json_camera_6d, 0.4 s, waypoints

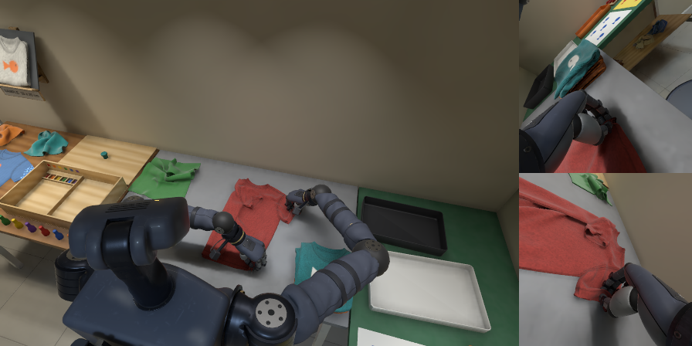R 140 161 1236, 2 69 72, -64 -54 54, 0, tips 16 44 121, 21 58 124, 4 59 124, -13 56 122, -28 58 109. L -24 333 1076, 1 69 72, -93 -26 27, 0, tips 16 -42 122, 21 -58 125, 4 -57 124, -13 -55 122, -28 -57 109. Base. Camera 1020, -2 -69 -72
{"right": {"position": [0.140, 0.161, 1.236], "rotation": [-0.764, 0.476, -0.435, -0.645, -0.543, 0.538], "gripper": 0.000, "thumb": [0.016, 0.044, 0.121], "index": [0.021, 0.058, 0.124], "middle": [0.004, 0.059, 0.124], "ring": [-0.013, 0.056, 0.122], "little": [-0.028, 0.058, 0.109]}, "left": {"position": [-0.024, 0.333, 1.076], "rotation": [-0.372, 0.676, -0.636, -0.928, -0.260, 0.266], "gripper": 0.000, "thumb": [0.016, -0.042, 0.122], "index": [0.021, -0.058, 0.125], "middle": [0.004, -0.057, 0.124], "ring": [-0.013, -0.055, 0.122], "little": [-0.028, -0.057, 0.109]}, "base": [0.000, 0.000, 0.000]}

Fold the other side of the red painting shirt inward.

{"right": {"position": [0.140, 0.160, 1.235], "rotation": [-0.761, 0.476, -0.441, -0.648, -0.539, 0.538], "gripper": 0.000, "thumb": [0.017, 0.053, 0.117], "index": [0.020, 0.050, 0.121], "middle": [0.004, 0.055, 0.123], "ring": [-0.013, 0.055, 0.122], "little": [-0.028, 0.057, 0.109]}, "left": {"position": [-0.024, 0.333, 1.077], "rotation": [-0.370, 0.676, -0.637, -0.929, -0.259, 0.264], "gripper": 0.000, "thumb": [0.017, -0.054, 0.118], "index": [0.020, -0.048, 0.122], "middle": [0.004, -0.052, 0.124], "ring": [-0.013, -0.053, 0.122], "little": [-0.028, -0.055, 0.109]}, "base": [0.000, 0.000, 0.000]}
